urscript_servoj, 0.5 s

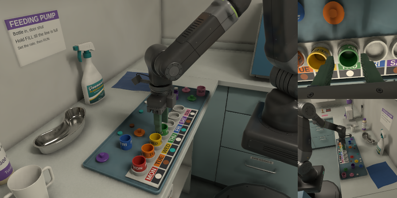R joints -52 36 93 0 51 44, 392 323 939, 0 0 -100, 15 -99 0, 46. Torso joints 471. Camera 72 831 1371, 51 -71 -49, -83 -56 -5
servoj([-0.9122, 0.6227, 1.6317, -0.0003, 0.8889, 0.7598])
rq_move(148)
set_torso([0.471])

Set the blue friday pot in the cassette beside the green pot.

servoj([-0.9194, 0.7290, 1.3524, -0.0007, 1.0621, 0.7671])
rq_move(137)
